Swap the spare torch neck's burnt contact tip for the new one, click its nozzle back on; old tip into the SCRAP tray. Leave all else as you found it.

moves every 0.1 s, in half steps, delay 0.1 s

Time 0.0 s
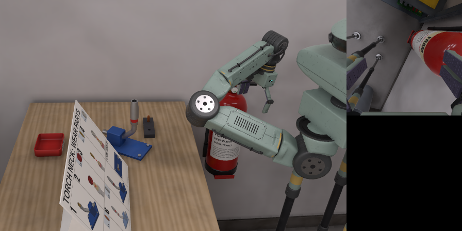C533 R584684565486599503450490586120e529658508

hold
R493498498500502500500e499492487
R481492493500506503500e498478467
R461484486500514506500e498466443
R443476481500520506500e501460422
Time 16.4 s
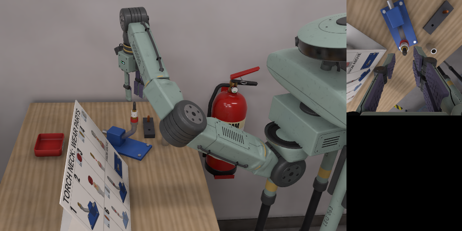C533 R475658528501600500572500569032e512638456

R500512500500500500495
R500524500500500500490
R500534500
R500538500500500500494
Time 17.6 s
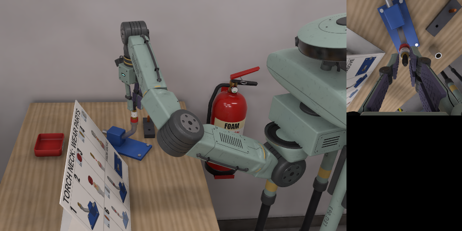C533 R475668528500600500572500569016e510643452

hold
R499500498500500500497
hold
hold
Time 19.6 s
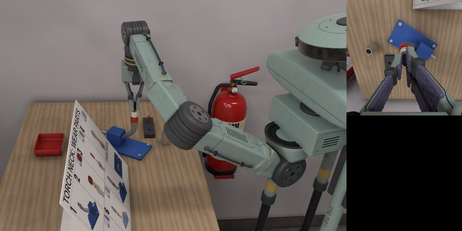C533 R476668528500600500402500479006e514636451

R498498501500390500500
R497498500500390500500e500500503
R497498500500390500500e498502501
R497498500500390500500e497504503
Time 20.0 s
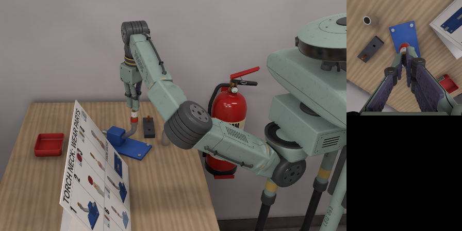C533 R476668528500600500438500421006e515636452

R497498500500390500500
R497498500500390500500e498500501
R497498500500390500500e498502501
R499498498500392500500e499504498
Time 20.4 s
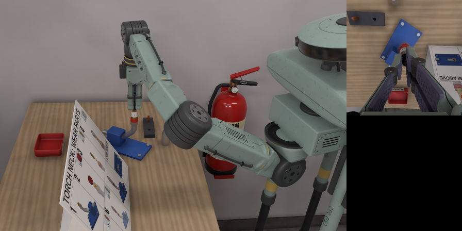C533 R476668528500600500514500401006e514636452

R499500498500390500500
R499500498500392500500e498500501
R499500498500390500500e498502501
R499498498502392499500
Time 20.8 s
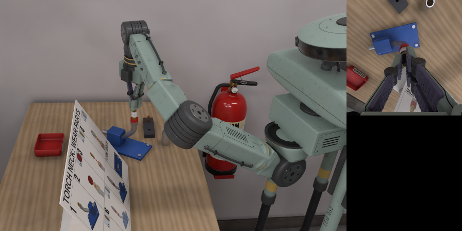C533 R475668528500600500586500448006e514636452

R499498498500398500500
R499500498500434500500
hold
hold
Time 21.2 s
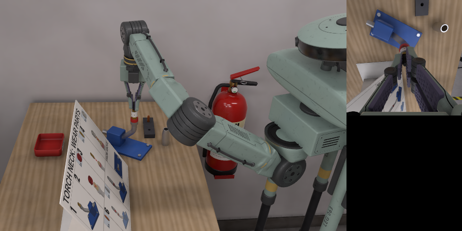C533 R475668528500600500600500503006e516633452

hold
R500500500500500500509
hold
R500500500500502500500
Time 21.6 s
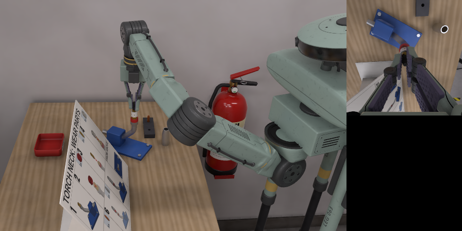C533 R475668528500600500600500506010e516633452

hold
R500500500500526500500
R500500500500568500500e489516502
R500500503500598500500
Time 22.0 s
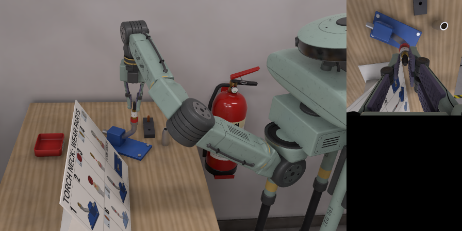C533 R475668528500600500600500492015e516634452

R501500502500608500500
R501500502500608500500e480530504
R500500500500610500500
R501500502500612500500e484526506
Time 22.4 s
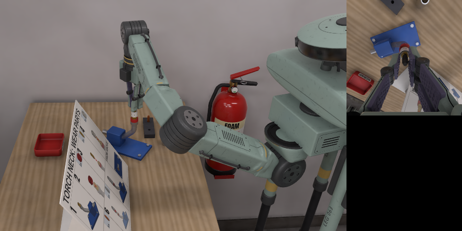C533 R475667528500600500565500424015e512640452

R500502500500610500500
R501500502500612500500e491516505
R501500502500610500500e500502500
R500500500500608500500e500502500
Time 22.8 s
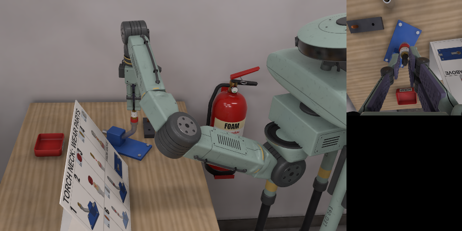C533 R476668528501600500489500401015e509645453

R502500499500610500500e503496497
R502500499500612500500e500500500
R502500499501612502500e503496497
R500500500501612502500e500502497
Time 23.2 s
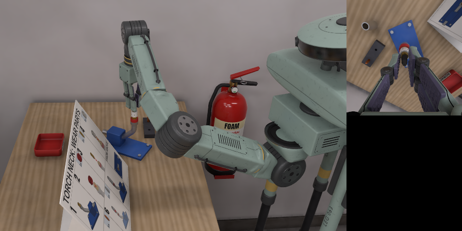C533 R476667528501600500428500430015e509645453

R499500498500608500500e500500500
R502500499500608500500e500498500
R502500499500610500500e499504498
R500500500501610502500e503496497
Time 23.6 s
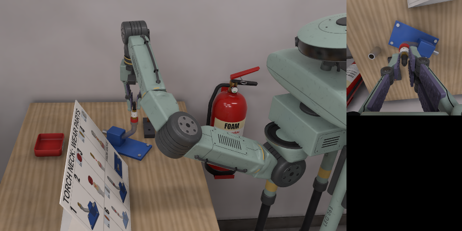C533 R476668528501600500400501504015e509645453

R500500500501612502500e500500500
R499500498498610501500e502498499
R499500498500612500500e498500501
R499500498500612500500e500500500
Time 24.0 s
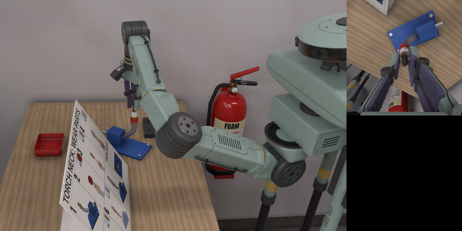C533 R476668527500600500441500581015e509645453

R500500500500612500500e502500499
R498500501501610502500e498504501
R498500501500610500500e501496502
R497500500500610500500e498502501
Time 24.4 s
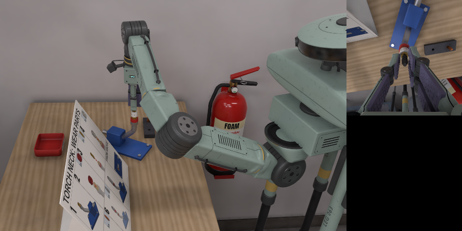C533 R475668527500600500517500599015e509645453

R499498498500612500500
R500500500500586500500e491518505
R500502500500544500500
hold
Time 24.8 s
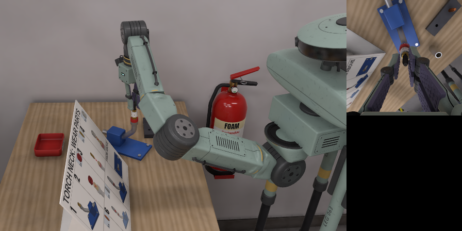C533 R475668527500600500576500565015e508647454

hold
R498500501500498500493
hold
R500500500
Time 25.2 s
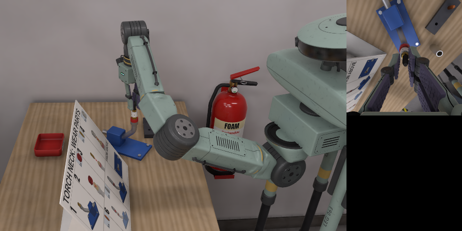C533 R475668528500600500577500564012e508647454

hold
R499500498500476500497
R500500497500432500500e509484492
R502500499500402500500
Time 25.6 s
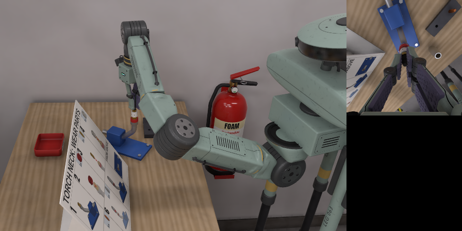C533 R475668528500600500572500569008e508647454

R502500499500388500500e516470491
R500498500500386500500
R500498500500386500500e522464494
R500498500500388500500
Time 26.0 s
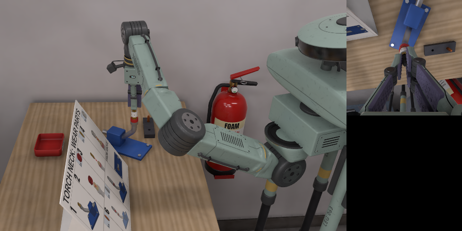C533 R476668527500600500505500600006e511642452

R500498500500390500500e520466498
R500498500500388500500e508484501
R500498500500386500500e500496503
R498498501500388500500e497504503
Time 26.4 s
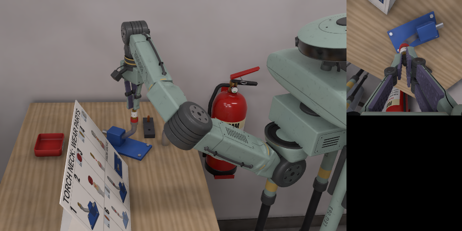C533 R476668527500600500424500565006e514636451

R498498501500388500500e498500501
R498498501500390500500e500500500
R498498501500386500500e500498503
R498498501500388500500e500500503
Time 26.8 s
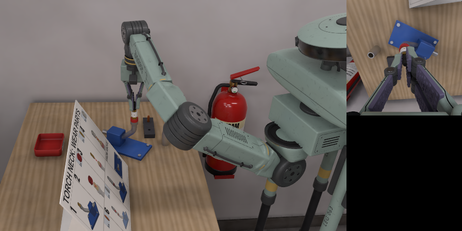C533 R476668528500600500400500500006e514636451

R498498501500388500500e500498503
R498498501500386500500e500498503
R497498500500388500500e501498502
R497498500500388500500e498500501
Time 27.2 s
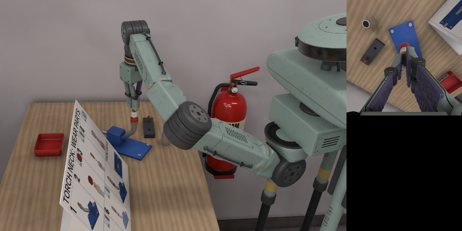C533 R476667528500600500440500420006e514636452

R497498500500390500500e500498500
R497498500500388500500e500500500
R497498500500388500500e501500502
R497498500500386500500e501500502
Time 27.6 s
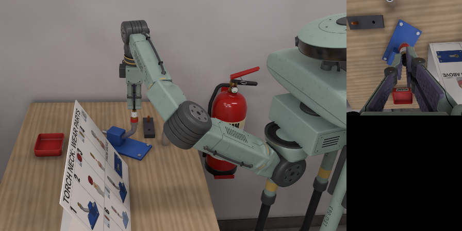C533 R476667528500600500517500401006e514636452

R499498498500388500500e496506501
R499498498500390500500
R499498498500390500500e503494500
R499498498500386500500e502496499
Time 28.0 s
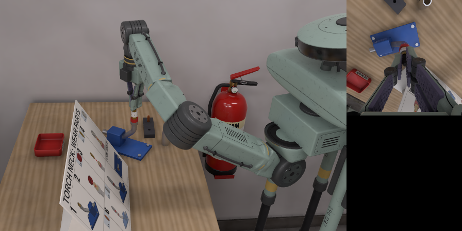C533 R475667528500600500577500436006e514636452

R499498498500388500500
R499498498500412500500
R499500498500458500500
R500500500500488500500
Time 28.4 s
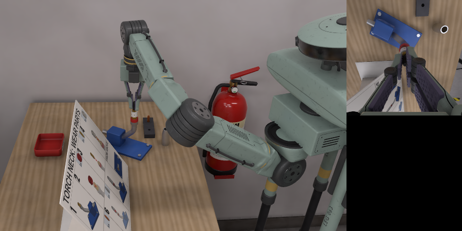C533 R475667528500600500600500510006e516634452

hold
hold
R500500500500500500509
hold
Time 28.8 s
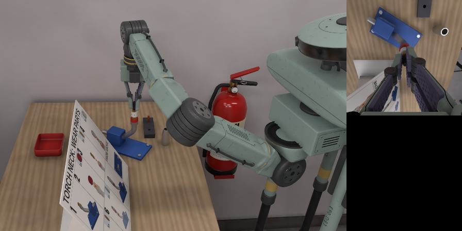C533 R475667528500600500599500512006e516634452

hold
hold
R500500500500526500500
R500500500500568500500e489520502
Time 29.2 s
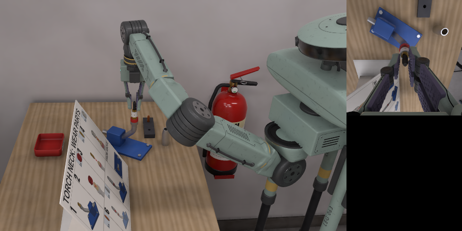C533 R475667528500600500599500512015e516634452

R498500501500600500500
R500500503500610500500e480530504
R501500502500614500500
R501500502500610500500
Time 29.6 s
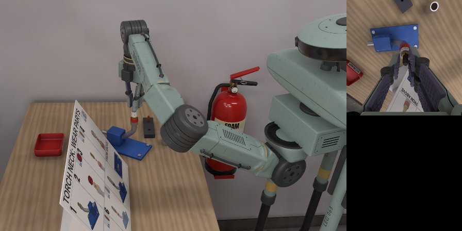C533 R475667528500600500587500451015e512639452

R500500500500610500500e485528508
R500500500500610500500
R503500500500614500500e498504501
R501500502500610500500e500498500
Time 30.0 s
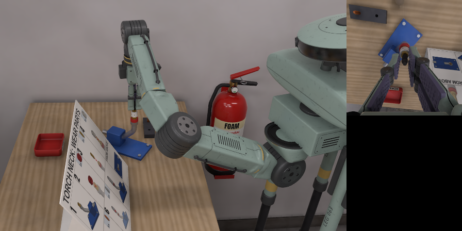C533 R475667528500600500524500403015e509645454

R502500499500610500500e503492497
R500502500500612500500e500500500
R502500499501614502500e502498499
R502500499501612502500e500502497
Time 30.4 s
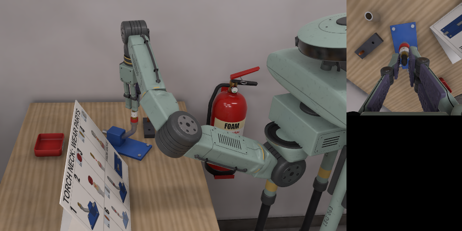C533 R476667528500600500438500421015e509645453

R502498499500612500500e497504503
R500500500500612500500e501496502
R500500500500614500500e500500500
R500500497501612502500e502498496
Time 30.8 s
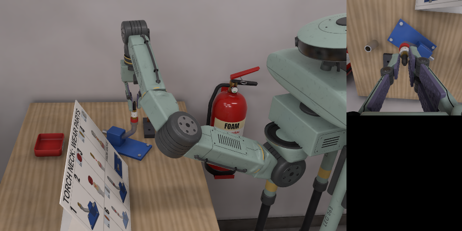C533 R476667528501600500402501481015e509645453

R500500500501610502500e500500500
R499500498500612500500e500500500
R500500500500612500500e500498500
R499500498500612500500e498502501
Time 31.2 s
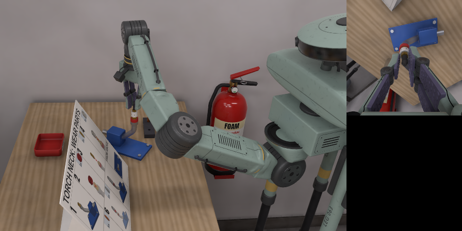C533 R476667527501600500425500566015e509645453

R499500498501612502500e502498499
R498500501501612502500e498504501
R500500500501614502500e502496499
R500500500500612500500e500500500
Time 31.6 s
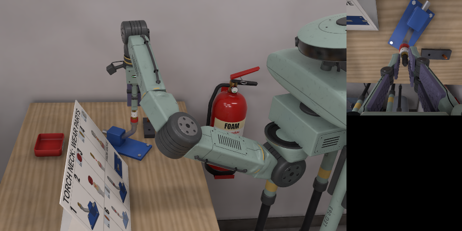C533 R476667527500600500497500600015e509645453

R499500498500612500500e494510505
R498500501500612500500e491516508
R498500501501588502500
R500500500500546500500e498502501
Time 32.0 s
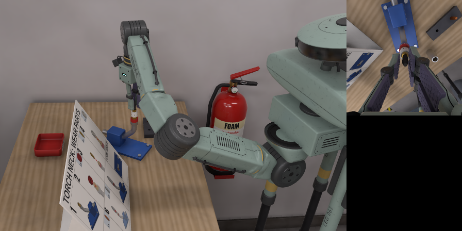C533 R475667527501600500569500572015e508647454

hold
hold
R500500500500498500493
hold
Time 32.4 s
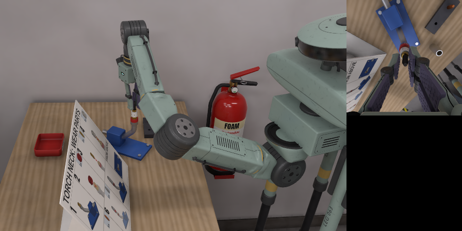C533 R475667527501600500577499564015e508647454

hold
hold
R499500498500476500497
R500500500500434500500
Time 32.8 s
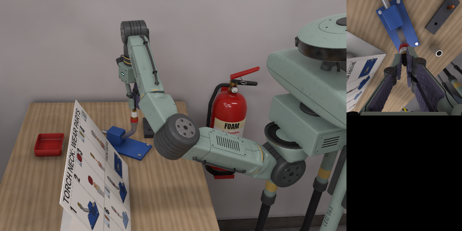C533 R475667528501600500577499564007e508647454

R500500500498400501500e515476490
R500500500500390500500
R500500500500390500500e519466491
R500500500500386500500
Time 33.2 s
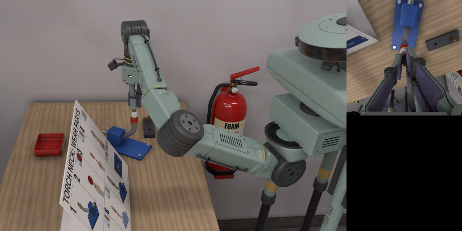C533 R476667527500600500516500599006e510643453

R500500500500388500500e523464496
R500500500500390500500e516476497
R500500500500386500500e507488499
R500500500500388500500e500498500
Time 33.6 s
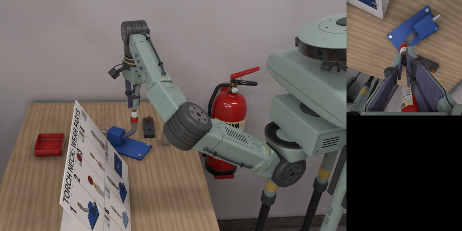C533 R476667527500600500439500579006e514637451

R498500501500388500500e500500503
R498500501500388500500e500498503
R498498501500388500500e500498503
R498498501500386500500e501496502
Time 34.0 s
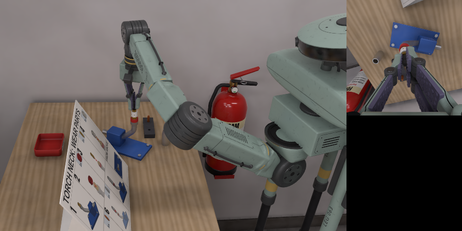C533 R476667528500600500402500521006e514636452

R498500501500388500500e500498503
R498500501500386500500e498500501
R498500501500388500500e498500501
R497500500500388500500e494506502
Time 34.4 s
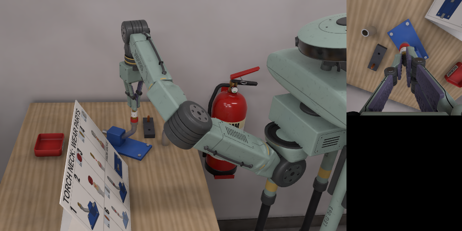C533 R476667528500600500425500434006e514636452

R497500500500390500500
R497500500500388500500e498502501
R497500500500388500500
R497500500500388500500e497504503
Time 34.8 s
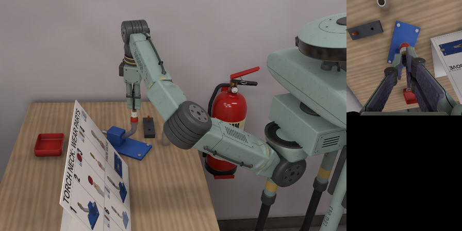C533 R476667528500600500496500400006e514636452

R497500500500388500500
R499498498500388500500e499504498
R499498498500390500500
R499498498500390500500e498502501
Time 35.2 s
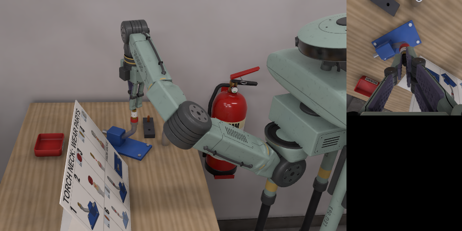C533 R475667528500600500563500422006e514636452

R499500498500388500500
R499500498500390500500
R499500498500412500500
R499500498500456500500
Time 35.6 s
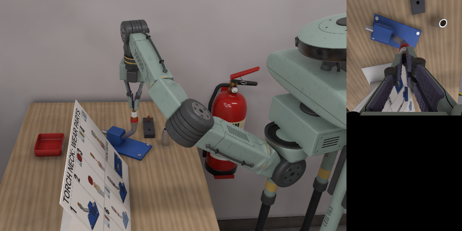C533 R475667528500600500600500500006e515634452

R500500500500488500500
hold
hold
R500500500500500500509
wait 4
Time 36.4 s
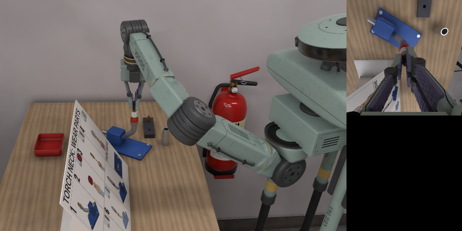C533 R475667528500600500599500511006e516633452

hold
hold
hold
R500500500500524500500
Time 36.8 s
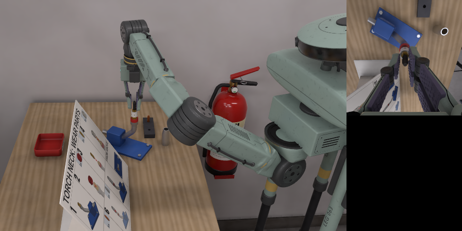C533 R475667528500600500599500511015e516633452

R500500500500568500500
R498500501500600500500
R498500501500612500500e478532506
R501500502500612500500
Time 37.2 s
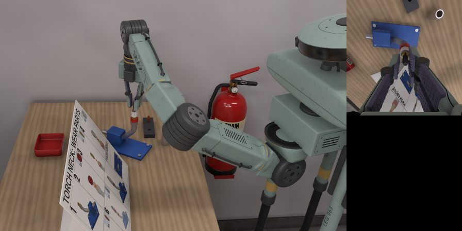C533 R475667528500600500592500460015e513638452

R503500500500614500500e483526507
R501502502500612500500
R501500502500614500500e485524508
R501500502500614500500e497504503
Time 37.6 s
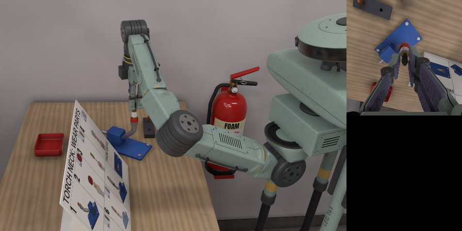C533 R475667528500600501533500405015e510644453

R502500499498612501500e500500500
R502500499500612500500e503496497
R500500500500614500500e500500500
R500500500501612502500e500500500
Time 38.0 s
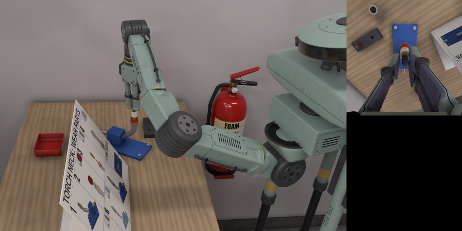C533 R476667528500600500462500407015e509645453

R502500499500614500500e502500499
R500500497500612500500e499504498
R500500500500612500500e502498499
R500500500500588500500
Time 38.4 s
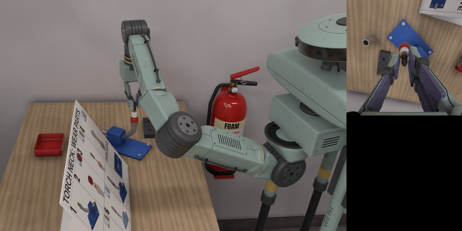C533 R476667528500600500403500474015e509645453

R500500500500544500500e502498499
R500500500
hold
R500500500500500500493
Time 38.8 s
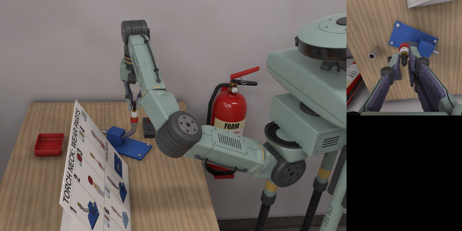C533 R476667528500600500400500504015e509644453

R500500500
hold
hold
R500500500500476500497
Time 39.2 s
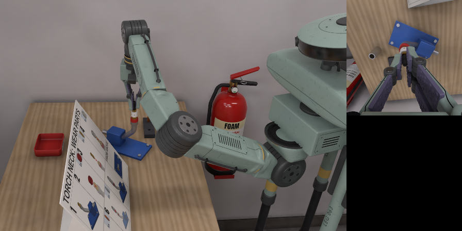C533 R476667528501600500400501504007e509645453

R500498500500434500500
R498498501500404500500e516472494
R498498501500392500500
R498498501500390500500e521464497
